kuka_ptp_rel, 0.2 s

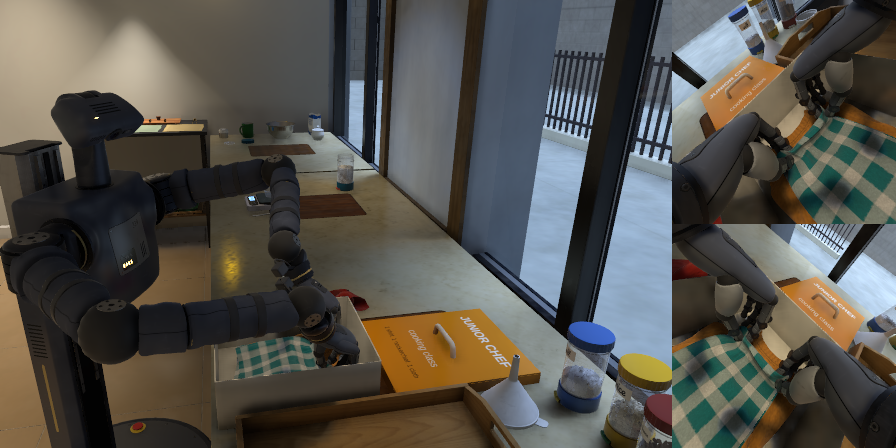R joints 90 36 -95 76 108 -55 -9, 615 -113 54, -22 8 -97, 67 74 -9, 4, tips 14 40 123, 21 57 126, 4 62 125, -13 57 122, -27 59 109. L joints 103 18 -111 96 66 -57 96, 574 -22 55, -7 -22 -97, -100 -3 8, 4, tips 15 -39 124, 21 -55 126, 4 -60 125, -13 -55 121, -28 -57 109. Torso joints 559. Base. Camera 809 -985 707, -19 92 -35, 98 21 1

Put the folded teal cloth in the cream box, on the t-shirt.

R: PTP_REL {A1 0.02, A2 0.03, A3 -0.01, A4 0.06, A5 -0.02, A6 0.01, A7 0.03}
R: GRIP(14.0)
R: SET_thumb({thumb_x 0.8, thumb_y -2.5, thumb_z -0.3})
R: SET_index({index_x 0.3, index_y 1.5, index_z -1.1})
R: SET_middle({middle_x 0.0, middle_y -0.7, middle_z 1.0})
L: GRIP(14.9)
L: SET_thumb({thumb_x -0.7, thumb_y 1.9, thumb_z 0.0})
L: SET_index({index_x 0.1, index_y -1.9, index_z -0.4})
L: SET_ring({ring_x 0.0, ring_y -3.2, ring_z -0.1})
L: SET_little({little_x 0.2, little_y -1.6, little_z 0.0})
